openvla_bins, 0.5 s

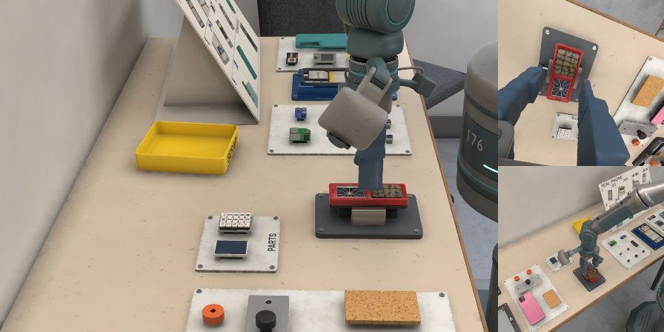R 167 19 1144, 3 92 39, -7 39 -92, 58. Camera 652, -3 -88 -48

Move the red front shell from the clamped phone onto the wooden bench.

128 147 144 128 128 128 51
